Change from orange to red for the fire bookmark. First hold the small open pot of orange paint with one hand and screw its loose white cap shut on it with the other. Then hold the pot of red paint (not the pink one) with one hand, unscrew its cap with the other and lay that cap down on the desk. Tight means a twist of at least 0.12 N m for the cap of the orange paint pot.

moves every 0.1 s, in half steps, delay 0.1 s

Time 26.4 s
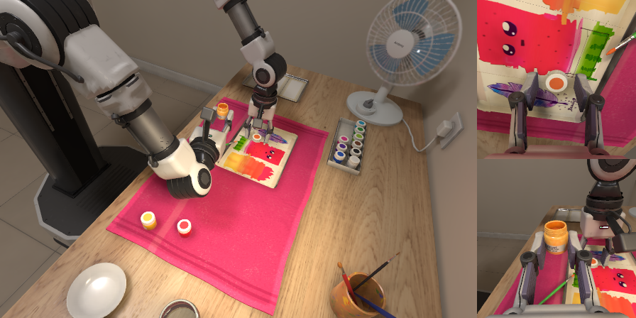C548 R498602378526500597597500474027e438540341 L526634396500600500404500526044e475527429

L497498501500500500460
L497498501500500500471
hold
hold
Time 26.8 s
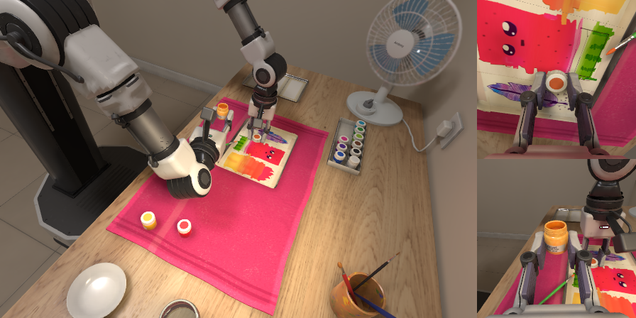C548 R498603378526500597597500474027e438540341 L526634396500600500404500526028e475527429

hold
hold
L497498503
hold
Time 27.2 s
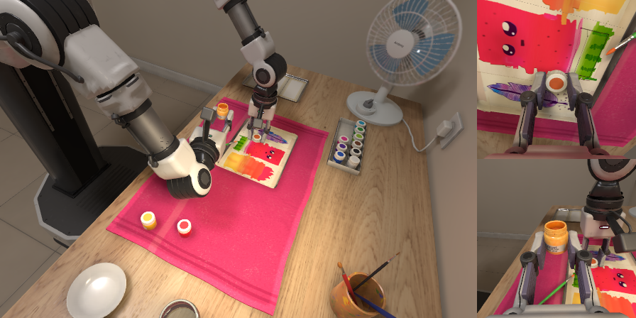C548 R498603378526500597597500474027e438540341 L526634396500600500404500526028e475527429

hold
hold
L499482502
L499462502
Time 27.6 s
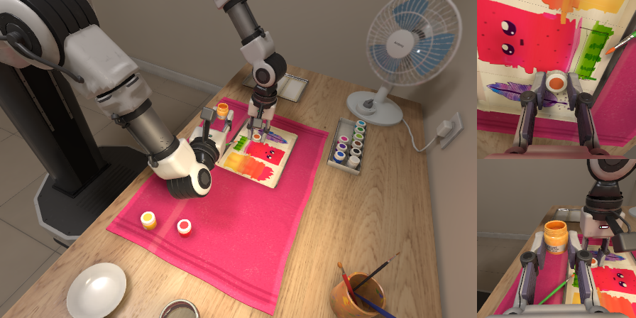C548 R498603378526500597597500474027e438540341 L526633396500600500404500526028e475527429

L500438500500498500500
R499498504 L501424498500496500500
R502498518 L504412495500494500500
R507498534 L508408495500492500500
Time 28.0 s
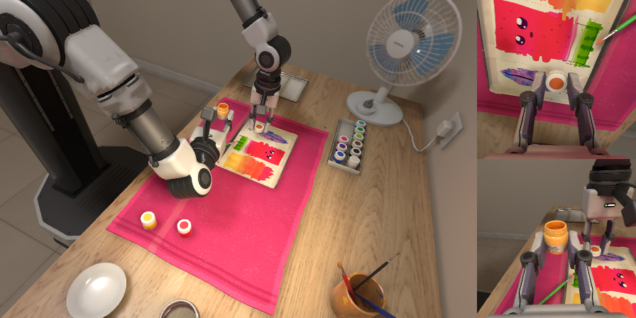C548 R498603379525500597597500475027e438540342 L527619396501600500403501524029e472517429

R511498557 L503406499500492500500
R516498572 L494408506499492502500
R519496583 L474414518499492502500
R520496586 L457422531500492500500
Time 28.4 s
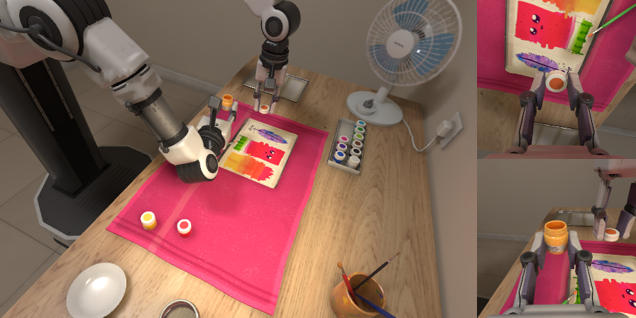C548 R502603392525500597597500475027e440540351 L526601396500600499402501519029e468504431

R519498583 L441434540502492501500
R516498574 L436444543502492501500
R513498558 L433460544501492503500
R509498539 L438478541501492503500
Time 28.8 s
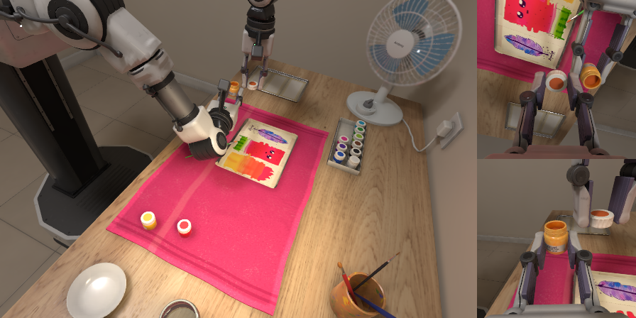C548 R506602406525500597597500475027e442541361 L514590405501600499401501513028e457488434

R503498520 L450492533501492503500
L464498523
L480500514
R498498499
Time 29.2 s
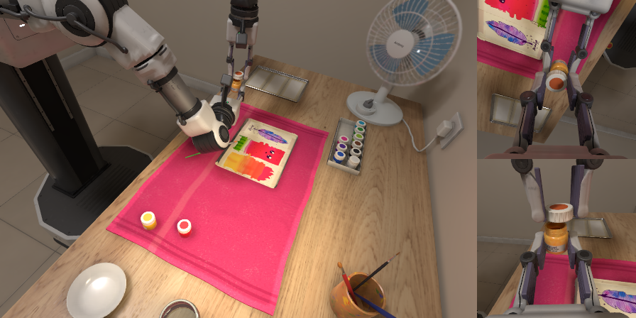C548 R506602409526500597597500474027e442541363 L507589410500600500400500510028e452482435

L496500501
hold
hold
hold
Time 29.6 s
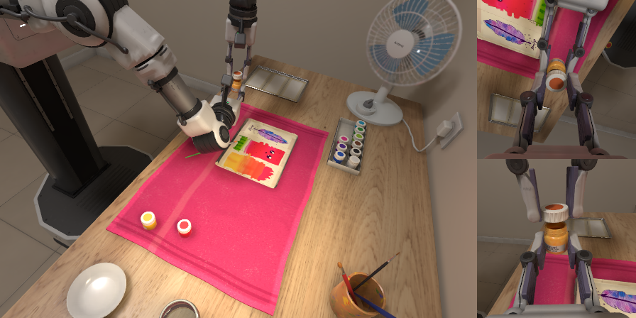C548 R507602409526500597597500474027e442541363 L507589410500600500400500510028e452482435

hold
hold
hold
L503502497504500512500
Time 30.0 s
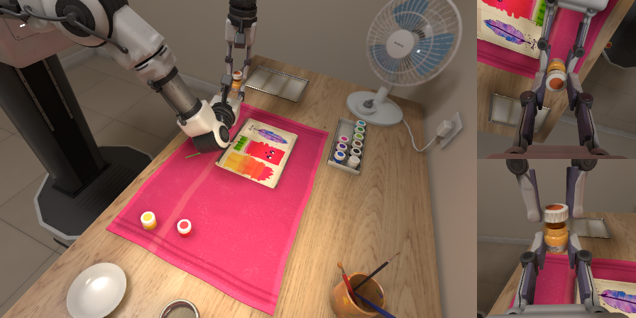C548 R507602409526500597597500474027e442541363 L507589410500600500400500510028e452482435

L508508495508498526500
L510514495510488531500
L507516498511474527500
L497512501514448516500
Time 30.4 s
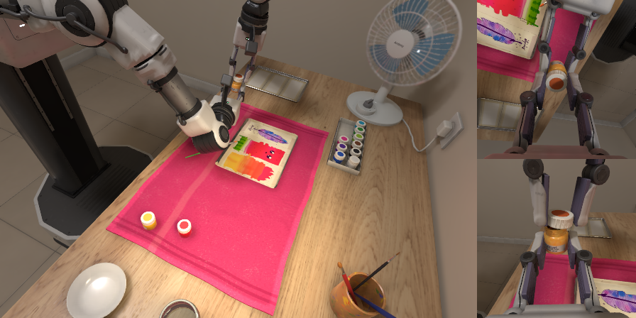C548 R507603409526500597597500474027e442541363 L509592409481598505402481501028e462491436

R496496501501500498500 L490508503516426502500
R496494501 L483504505519410494500
L480504503520402492500
L482504502512406483500
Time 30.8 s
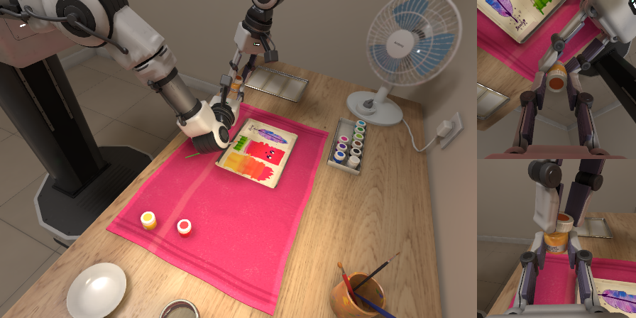C548 R506603409525500597597500475027e442542363 L507592410480598506422488438028e462491436

L487506500505420474500
L494506500498450470500
L496504499493478472500
L498502499496496482500
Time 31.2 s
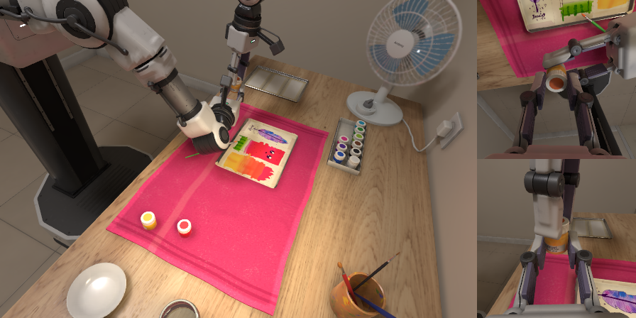C548 R506603409525500597597500475027e442542363 L506594410498600500443499418028e455486435

hold
L498500499499500497500
hold
hold
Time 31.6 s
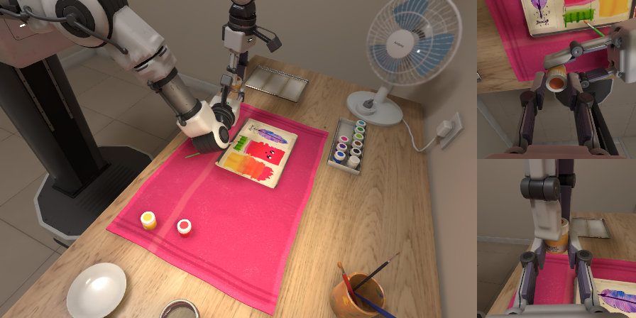C548 R506603409526500597597499474027e442542363 L507594410500600501443500418028e454485434

hold
L498500499498522499500
L498500499498548499500
L498500499498578499500
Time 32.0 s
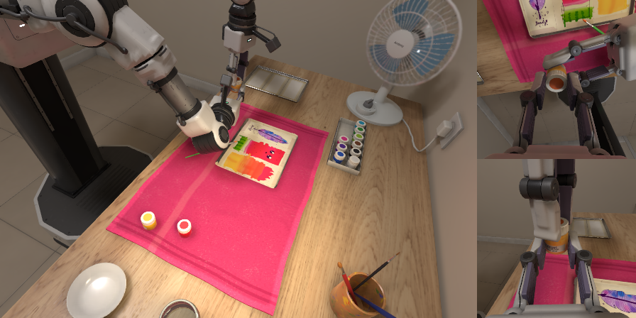C548 R506603409526500597597499474027e442541363 L507594410499600500431500427028e454485434

L498500499499600497500
L496500499499610497500
L496500499498614499500
L498500499500616500500
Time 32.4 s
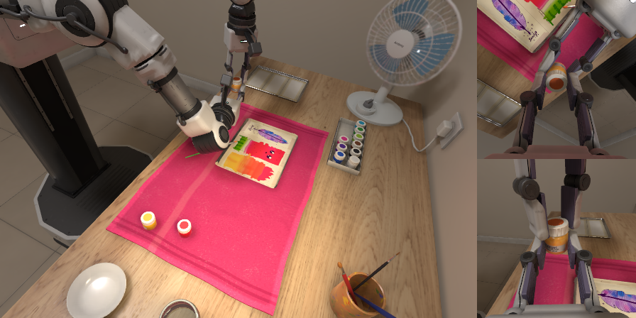C548 R506603409526500597597499474027e442541363 L506594410500600500401500490028e454485434

L498500499500614500500
L498500499498614499500
L496500499498614499500
L496500501500614500500
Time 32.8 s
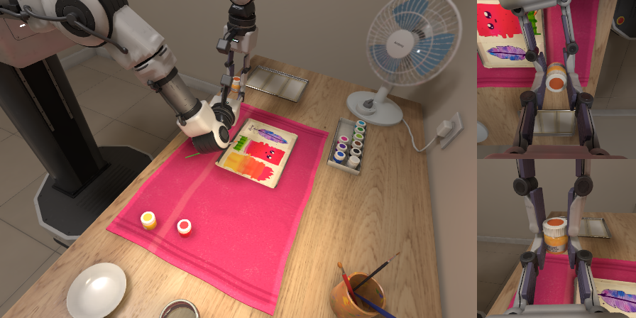C548 R506603409526500597597500474027e442541363 L507594410500600500422500563028e454485434

L498500499500616500500
L498500499499616502500
L498500499499614502500
L498500499500616500500
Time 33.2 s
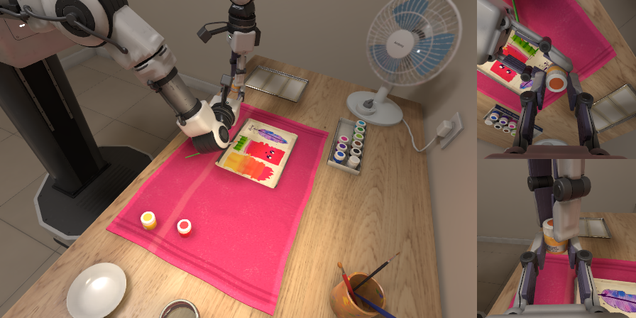C548 R507603409526500597597500474027e442541363 L507594410500600500489500599028e454485434

L497500501500616500500
L498500499500614500500
L498500499500614500500
L498500499500614500500
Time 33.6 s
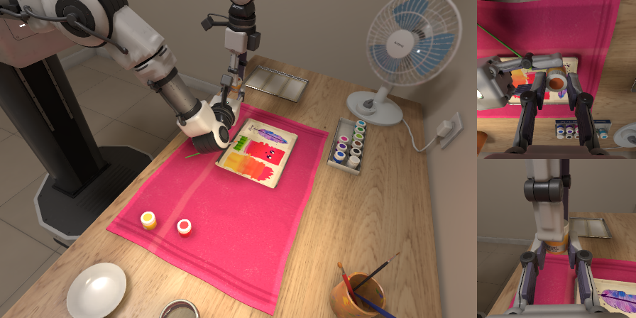C548 R507603409526500597597500474027e442542363 L507594410500600500570500572028e454485434

L498500499500614500500
L498500499500616500500
L498500499501614498500
L498500499501614498500
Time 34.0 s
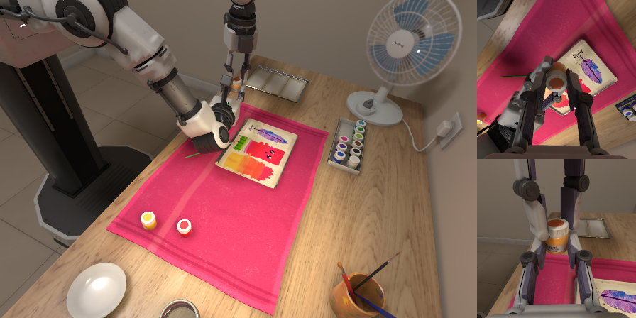C548 R507603409526500597597500474027e442542363 L507594410500600500600500502028e454485434

L498500499501616498500
L498502499500614500500
L498502499501614498500
L498500499501614498500
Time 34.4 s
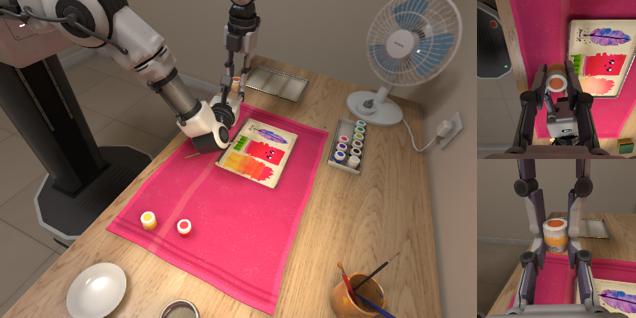C548 R507603409526500597597500474027e442542363 L507594410500600500579500438028e454485434

L498500499501616498500
L498500499501616498500
L498502499501610498500
L498500499501592498500
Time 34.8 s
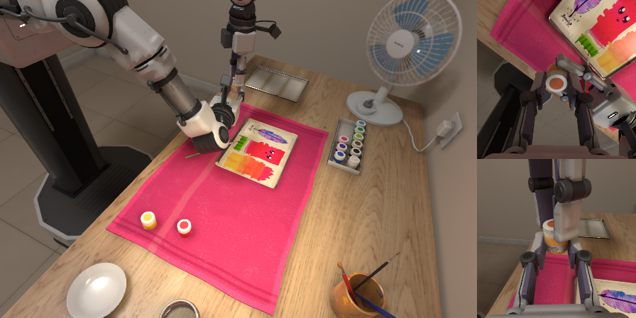C548 R507603409526500597597499474027e442542363 L507594410500600500505500400028e454485434

L498500499498570499510
L498500499498540499500
hold
hold
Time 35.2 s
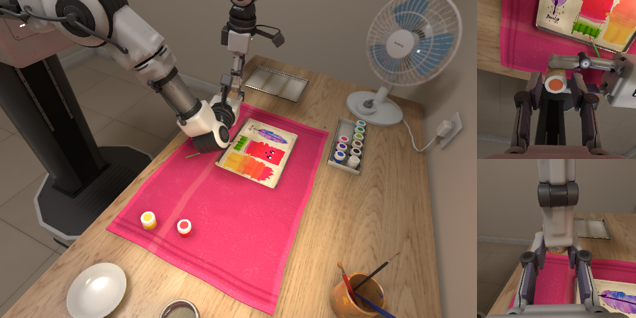C548 R506602409526500597597500474027e442541363 L507594410500600500480500402038e454485434

L496498499501494498500
L496498499501460498500
L497498501500424500500
L497498501498404499500
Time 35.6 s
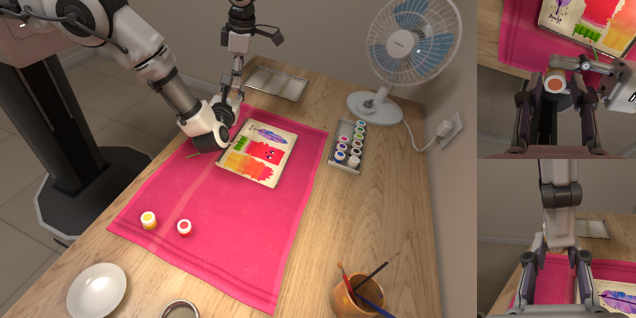C548 R506602409526500597597500474027e442541363 L507594410500600500514500401038e454485434

L497498501498406499462
L498498499500438500500
hold
L498498499500494500500
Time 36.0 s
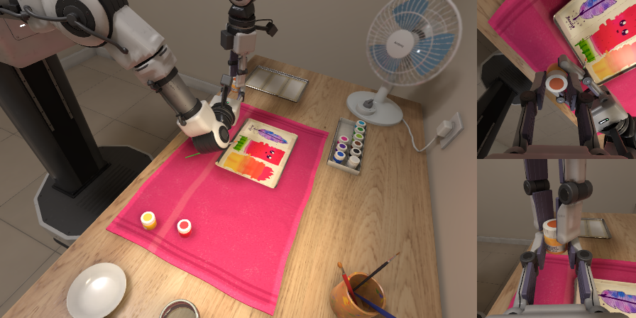C548 R507602409526500597597500474027e442542363 L507594410500600500548500412028e454485434

L498498499500506500500
L498498499500540500500
L498498499500576500500
L498500499500596500500
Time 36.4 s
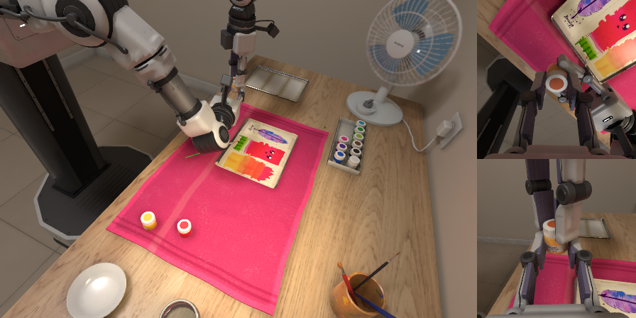C548 R507602409526500597597500474027e442541363 L507594410500600500526500403028e454485434

L498500499500596500500
L498498499500564500500
hold
hold
